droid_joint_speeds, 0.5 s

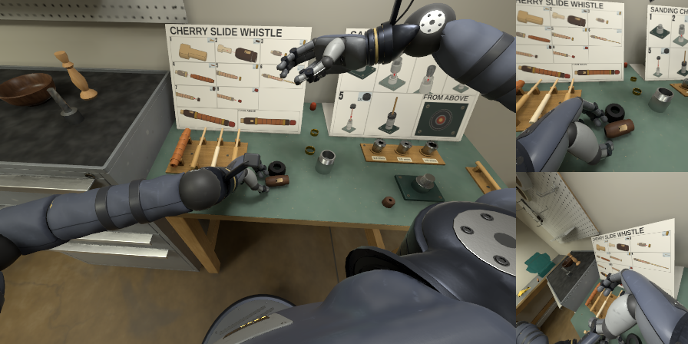R joints 75 96 -61 118 135 -44 44, 450 -276 1130, 0 93 -38, 99 -6 -16, 48, tips 15 15 124, 24 78 126, 6 78 125, -10 40 66, -21 39 60. L joints 74 12 -94 113 32 -55 109, 398 -191 885, -20 -58 -79, -95 32 0, 34, tips 15 -22 124, 24 -72 126, 6 -72 125, -10 -40 66, -22 -39 60. Torso joints 627. Base. Camera 118 -34 1332, 55 -28 -79, -45 -89 0

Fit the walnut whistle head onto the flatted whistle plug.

[0.00, 0.00, 0.00, 0.00, 0.00, 0.00, 0.00, 0.50, 0.000, 0.000, 0.000, 0.000, 0.000, 0.000, 0.000, 0.000, 0.000, 0.000, 0.000, 0.000, 0.000, 0.000, 0.000, -0.01, -0.02, -0.04, 0.01, -0.05, -0.01, 0.05, 0.64, 0.000, 0.000, 0.000, 0.000, 0.000, 0.000, 0.000, 0.000, 0.000, 0.000, 0.000, 0.000, 0.000, 0.000, 0.000, -0.001, 0.000, 0.000, 0.000]
